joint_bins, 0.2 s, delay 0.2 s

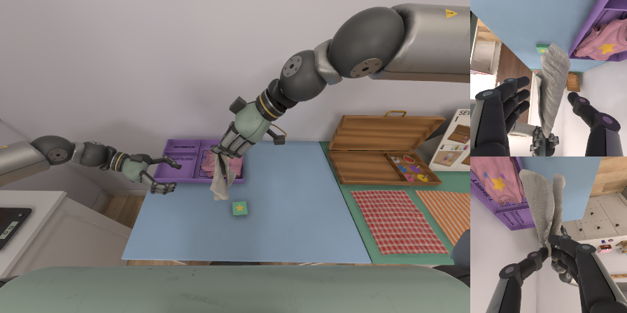R joints 121 42 -98 129 -44 18 19, 410 31 1145, 6 62 -78, -99 11 1, 1, tips 0 -9 144, 23 8 147, 0 10 145, -23 21 147. L joints 101 83 -120 117 -34 45 -46, 409 212 987, -4 -89 -46, 100 -5 0, 63, tips 0 41 145, 23 -39 147, 0 -39 146, -23 -39 147. Torso joints 732. Base. Head 0 52. Camera 129 1 1452, 62 0 -79, 0 -100 0

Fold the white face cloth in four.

128 128 128 128 128 128 128 0 128 128 128 128 128 128 128 128 128 128 128 128 121 112 128 117 132 142 120 62 128 123 128 128 133 128 128 133 128 128 133 128 128 128 128 128 128 128
